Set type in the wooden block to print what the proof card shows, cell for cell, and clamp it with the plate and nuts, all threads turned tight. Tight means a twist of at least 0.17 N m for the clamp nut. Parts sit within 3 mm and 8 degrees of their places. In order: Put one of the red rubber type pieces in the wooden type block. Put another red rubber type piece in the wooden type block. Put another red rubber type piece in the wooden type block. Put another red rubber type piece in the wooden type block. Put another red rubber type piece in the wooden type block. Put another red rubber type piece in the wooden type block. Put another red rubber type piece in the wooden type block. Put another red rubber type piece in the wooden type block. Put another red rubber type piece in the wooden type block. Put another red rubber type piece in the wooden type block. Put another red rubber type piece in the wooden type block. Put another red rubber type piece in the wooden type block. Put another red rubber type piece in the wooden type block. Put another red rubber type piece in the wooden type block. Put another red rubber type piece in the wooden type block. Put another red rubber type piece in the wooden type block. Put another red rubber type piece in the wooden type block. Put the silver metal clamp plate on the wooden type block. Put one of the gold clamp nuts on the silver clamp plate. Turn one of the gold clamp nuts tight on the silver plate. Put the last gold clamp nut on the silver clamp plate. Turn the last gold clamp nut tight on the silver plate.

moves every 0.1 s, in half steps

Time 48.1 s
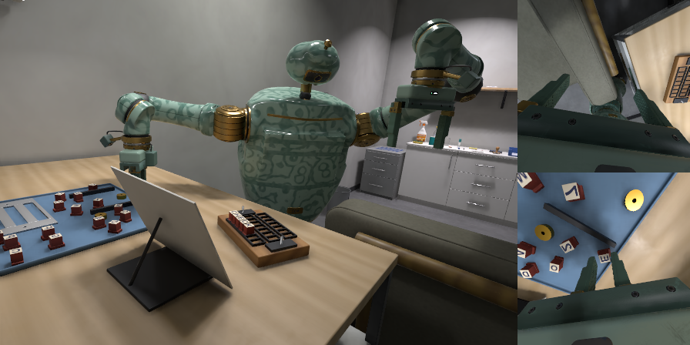C514 R427570430501600501496499600025e401514497 L591524411500600501402500481110e642483460

R500520502
R500508502
R500502502
hold
hold
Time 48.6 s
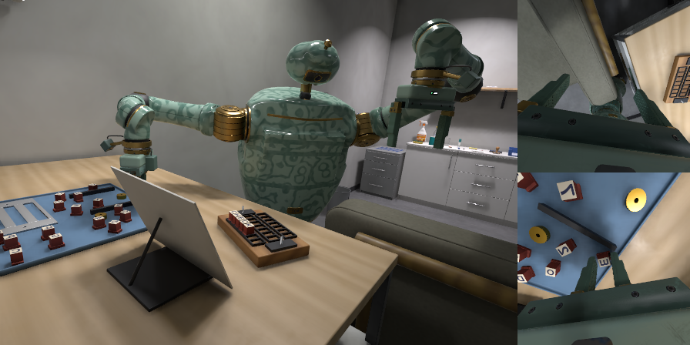C514 R427572430501600501496499600025e401514497 L591524411500600501402500481110e642483460

R500498500500500500488
hold
hold
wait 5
R502500502
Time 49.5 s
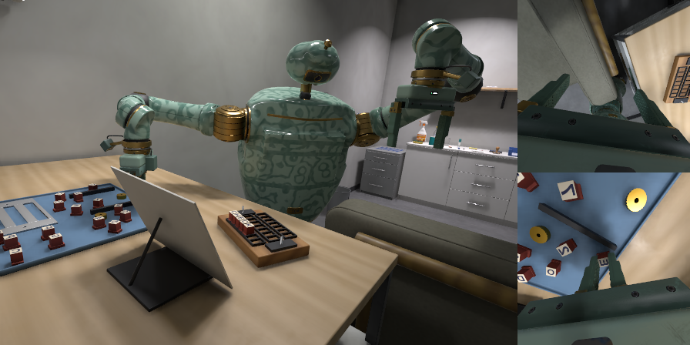C514 R427572430501600501496499600017e401514497 L591524411500600501402500481110e642483460

hold
R500500502
hold
hold
R500480502
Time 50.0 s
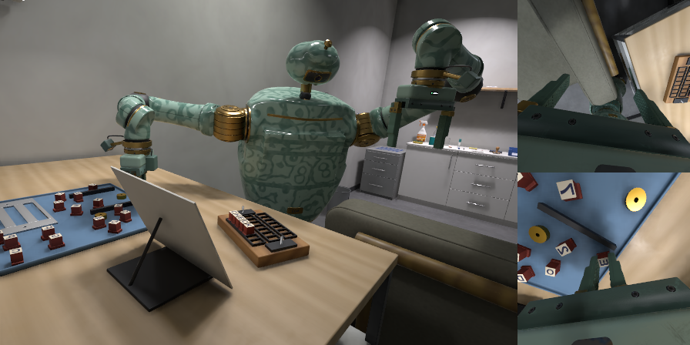C514 R427572430501600501495499600017e401514497 L591524411500600501402500481110e642483460

R504460499500496500500
R525442486500482500500e496504473
R549438471500464500500
R578448454502442498500
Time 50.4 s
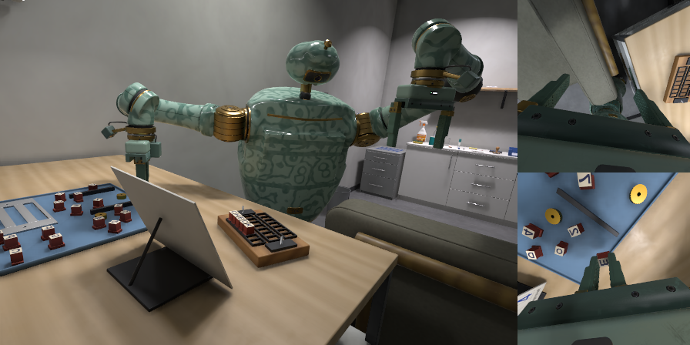C514 R432562428501600500482500598017e401514491 L591524411500600501402500481110e642483460

R598466443502426498500
R607484438505416497500
R611494437505412497500
R611500437505412497500
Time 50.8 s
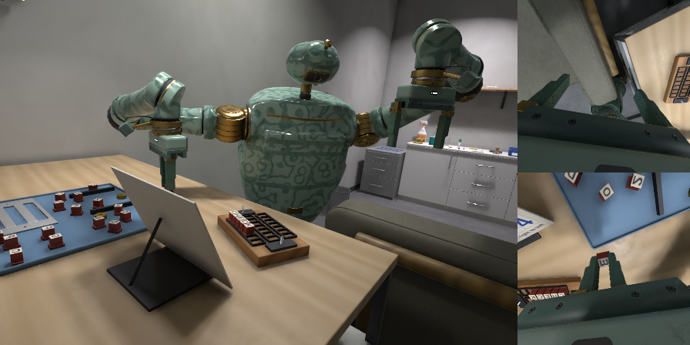C514 R453557415501600504431497572017e404522462 L591524411500600501402500481110e642483460

R611500437504412499500
R609498438506414501500e579496375
R609498438506412501500e584470390
R605498438504412503500e590460405
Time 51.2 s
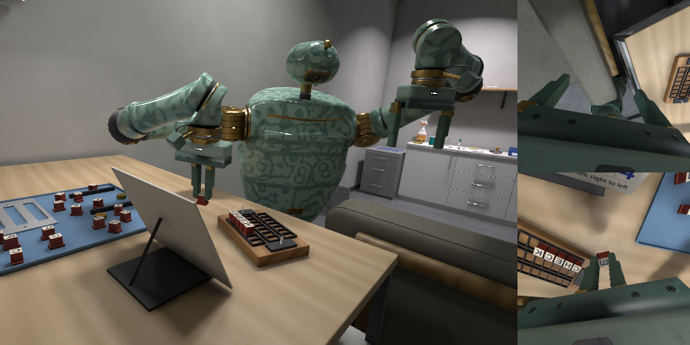C514 R476557401496600509402495517017e421524434 L591524411500600501402500481110e642483460

R603500437504414503500e594462418
R601504439502424502500e596468430
R592512444502436502500
R570516456500456500500
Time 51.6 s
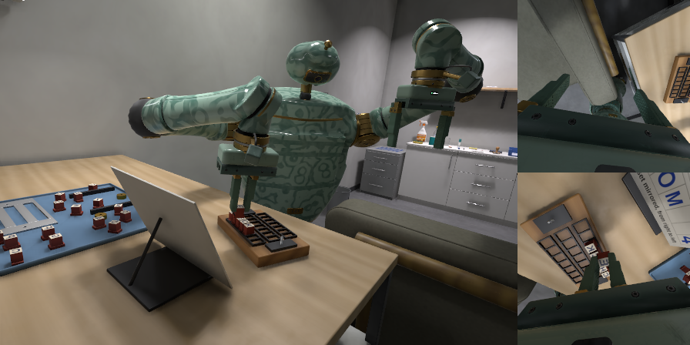C514 R496558388489599508408493462017e441517418 L591524411500600501402500481110e642483460

R545516473498476498500
R522512487498490498500
hold
hold
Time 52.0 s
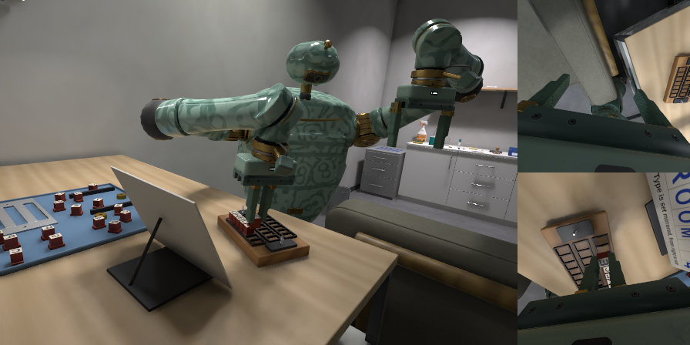C514 R503561384489599507413493452017e447517415 L591524411500600501402500481110e642483460

hold
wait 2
R498500502
R498506502
R500518502
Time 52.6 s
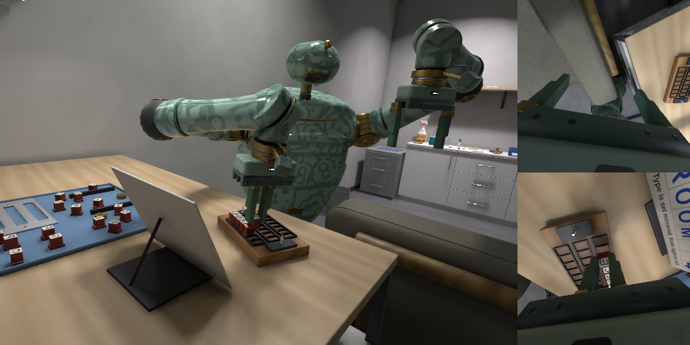C514 R502561384489599506413493452017e447517415 L591524411500600501402500481110e642483460

R500526502
R500522502
R500512502
R502506502
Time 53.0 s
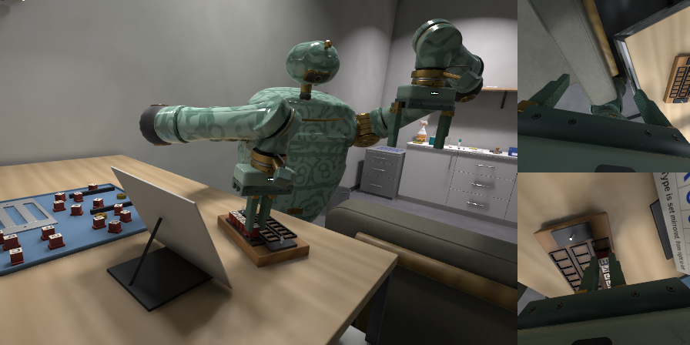C514 R502566384489599506413493452017e447520415 L591524411500600501402500481110e642483460

R504504501498500498500
R502508500494500485500
R500512502490500476500
R497510504491500480500
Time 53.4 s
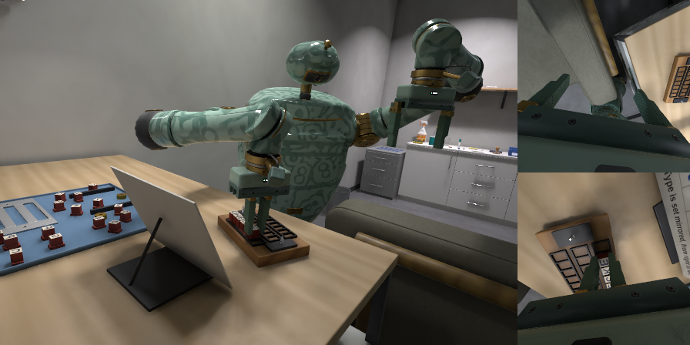C514 R502568384498600502412499452017e442524417 L591524411500600501402500481110e642483460

hold
hold
hold
R502502502500500500510
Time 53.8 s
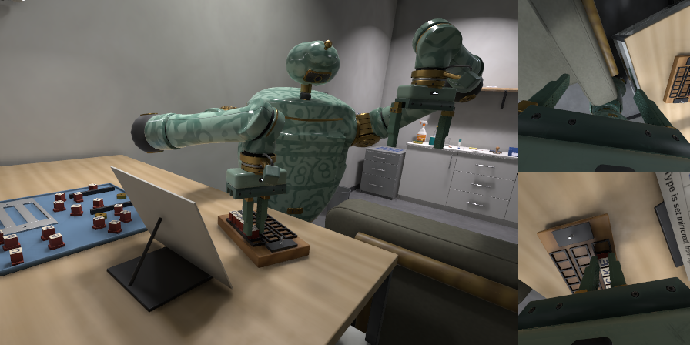C514 R502568384501600500412501452017e440525418 L591524411500600501402500481110e642483460

R502502502500500500508
hold
hold
R498494500
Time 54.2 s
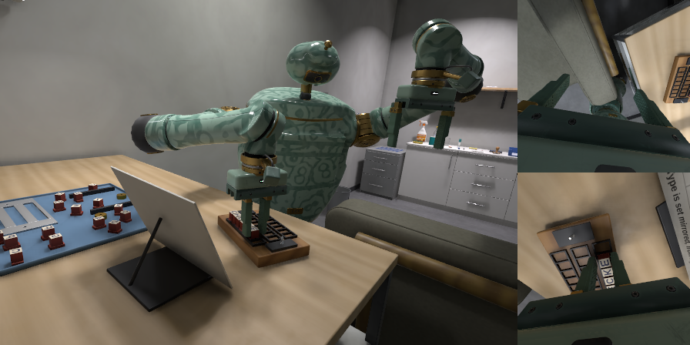C514 R502568384501600500412501452025e440526418 L591524411500600501402500481110e642483460

R496476501
R487460506500504500500
R451464527500512500500
R412478547500520500500
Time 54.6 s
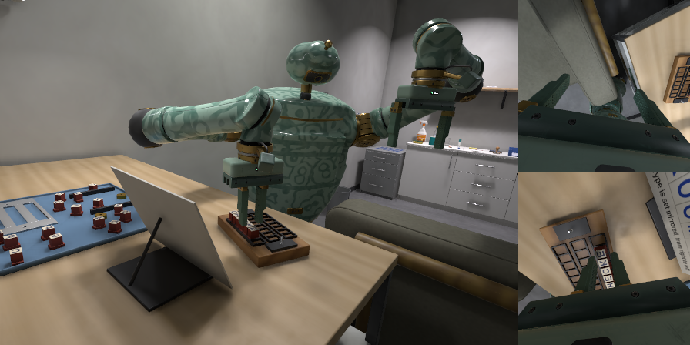C514 R498562386501600500410501455025e437523421 L591524411500600501402500481110e642483460

R385490559500526498500
R379496564502528500500
R376498565502530500500
R376498565502530500500
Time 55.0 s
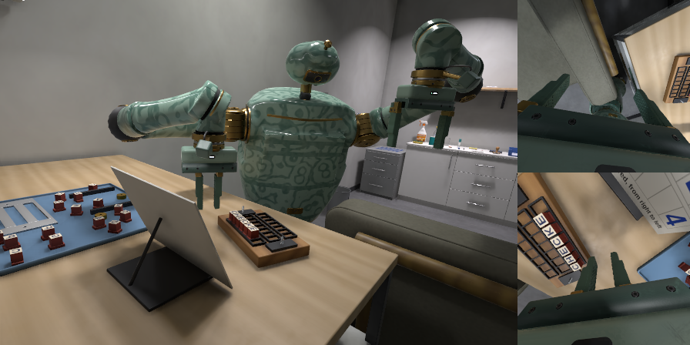C514 R474561399502600500403501474025e416523439 L591524411500600501402500481110e642483460

R376500565502530500500
R375500559502530502500
R377500525500532502500
R379502483498536502500
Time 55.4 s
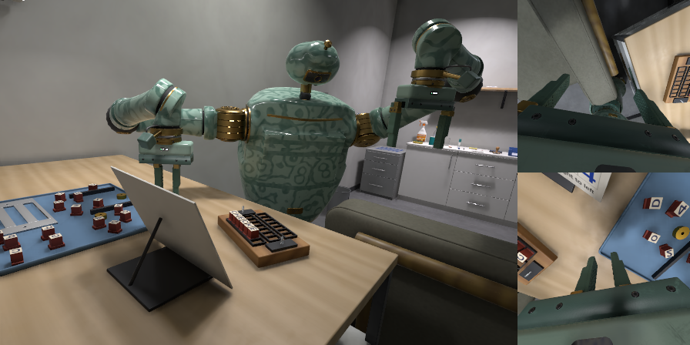C514 R449561410502600499400502496025e403521464 L591524411500600501402500481110e642483460

R394512441496534501500
R416522418495528503500
R443528426497518504500
R462526447498510502500
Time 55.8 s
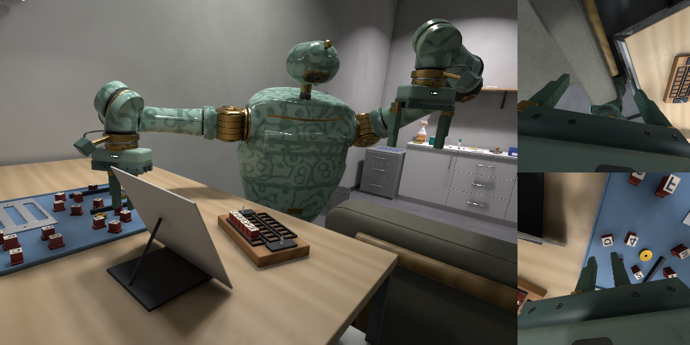C514 R431565396501600497401501516025e404522463 L591524411500600501402500481110e642483460

R480514475498504502500
hold
hold
R500500500
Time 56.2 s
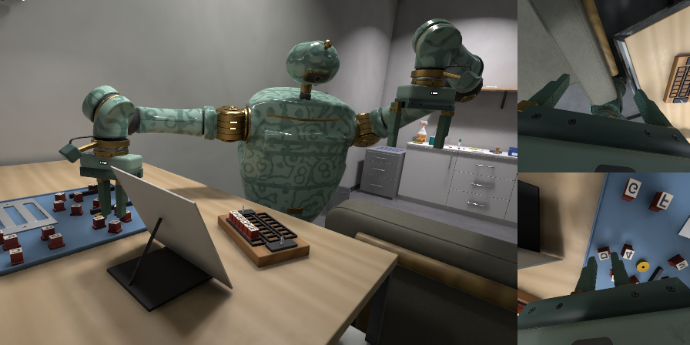C514 R428567393500600496402501518025e404523461 L591524411500600501402500481110e642483460

hold
hold
R500506500
R502516500500498500500
R502526500
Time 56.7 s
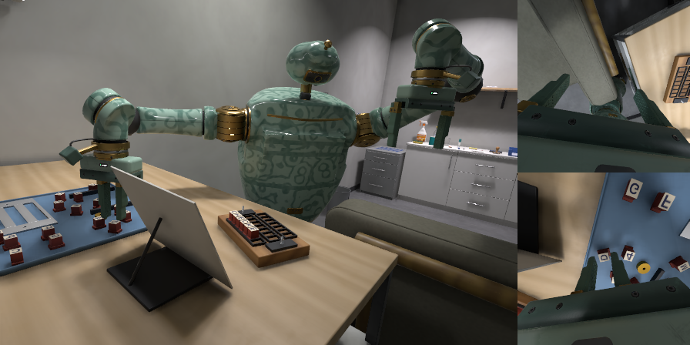C514 R428568393500600496402501517025e404523461 L591524411500600501402500481110e642483460

R500528500
R500520500
R500508500
hold
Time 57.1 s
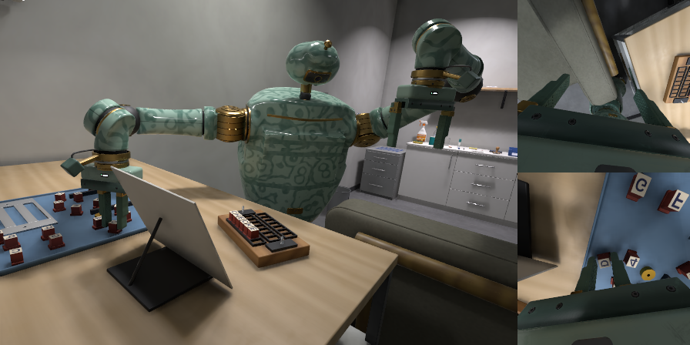C514 R428573392500600496401501517025e404523461 L591524411500600501402500481110e642483460

hold
R500500502500500500488
hold
hold
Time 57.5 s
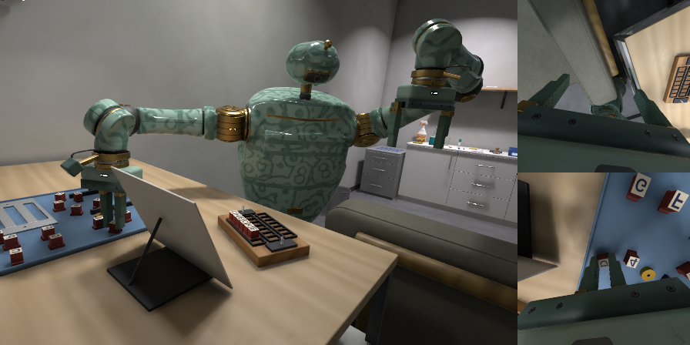C514 R428573392500600496401501517017e404523462 L591524411500600501402500481110e642483460

hold
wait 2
R500476500
R505452505500498500500
R529430519500492500500
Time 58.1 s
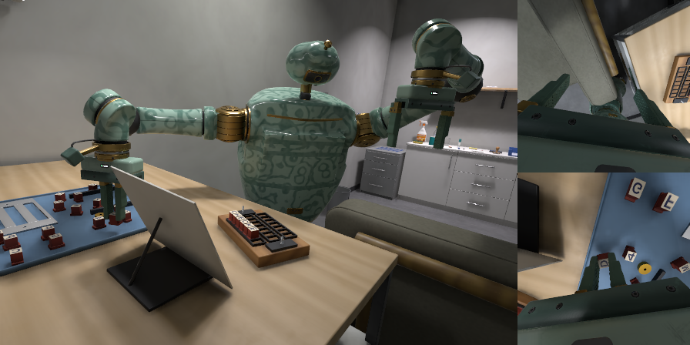C514 R429567393500600496401501516017e404523461 L591524411500600501402500481110e642483460

R559428538500484500500
R589448553500476500500
R613476556502470500500
R625492526506466501500
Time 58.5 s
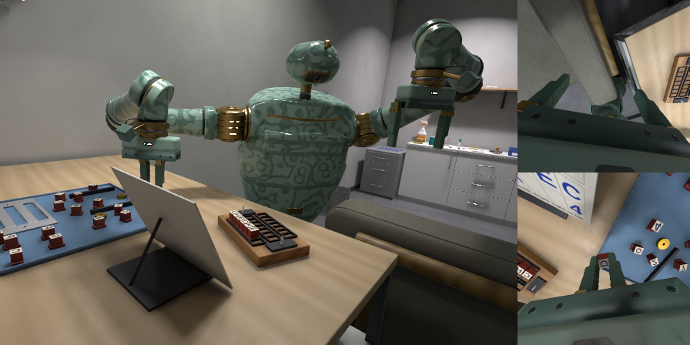C514 R449558403500600496400499498017e405522460 L591524411500600501402500481110e642483460

R631498488508464503500e551500395
R632500460507466505500
R628500447505468505500
R626500445505468505500
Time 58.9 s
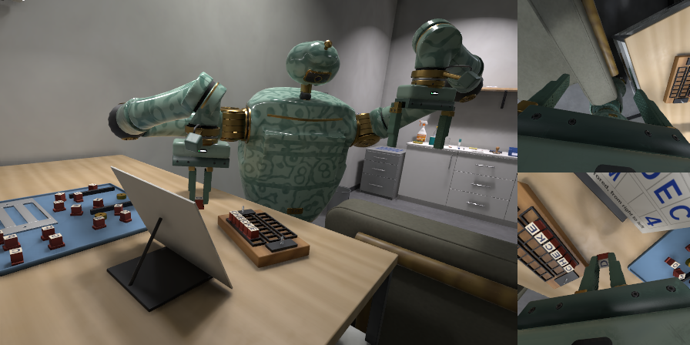C514 R475558394496600502404497473017e419521436 L591524411500600501402500481110e642483460

R624500445505468507500
R623506442503470507500
R614512447501474504500
R587516459500482502500
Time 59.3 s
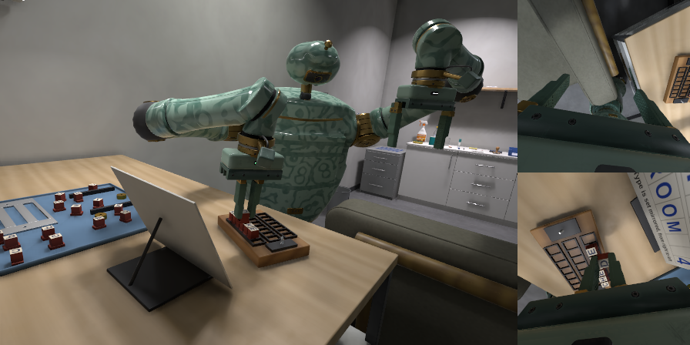C514 R499559382491599504411494454017e442519418 L591524411500600501402500481110e642483460

R561516473498490500500
R530512487
hold
hold
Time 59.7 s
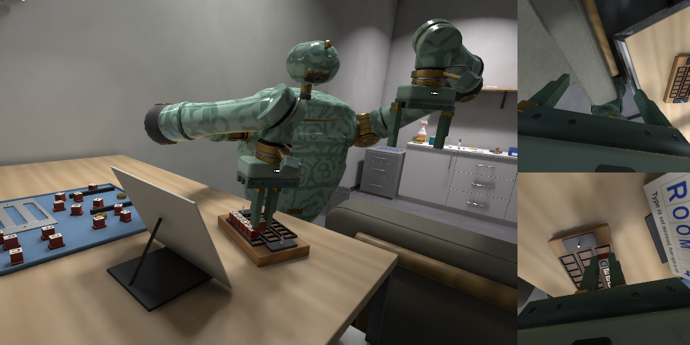C514 R505561379491600503412493452017e450519414 L591524411500600501402500481110e642483460

hold
R500502502500498500500
R498506502
R498518502
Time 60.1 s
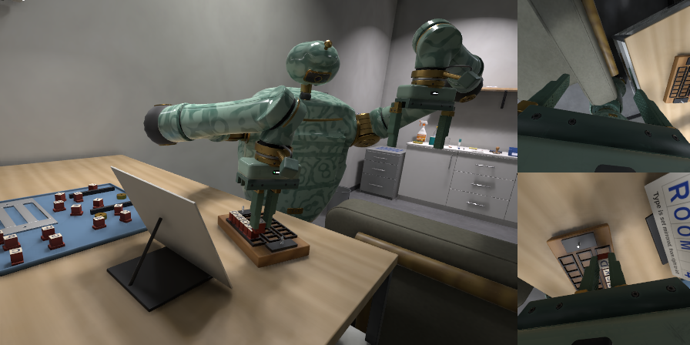C514 R505562379491600503413494451017e450520414 L591524411500600501402500481110e642483460

R498526502
R500522502
R500512502
R502504500
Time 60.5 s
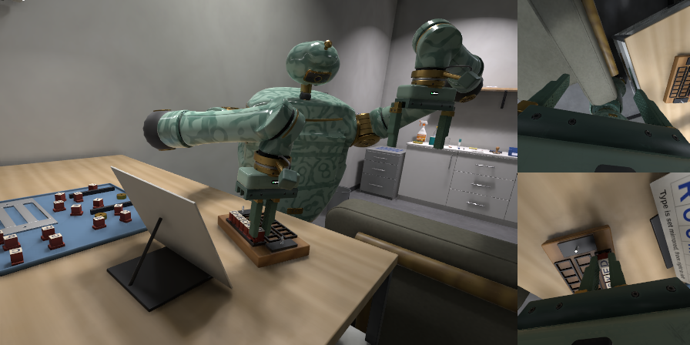C514 R505566380491600503413493451017e449523414 L591524411500600501402500481110e642483460

R504504501498500498500
R502508500494500487500
R498514502490500476500
R498514502491500480500
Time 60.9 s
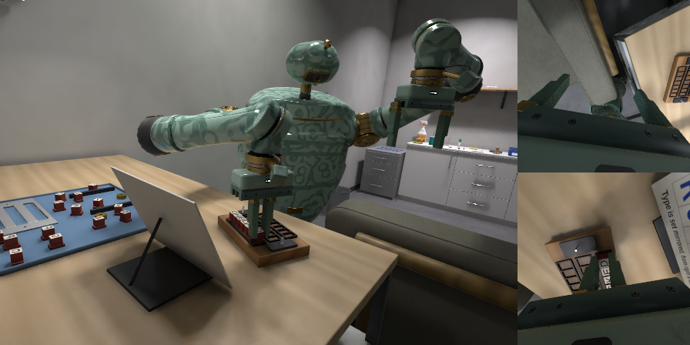C514 R505568380502600498412500452017e445526416 L591524411500600501402500481110e642483460

hold
hold
hold
R502500500500500500510
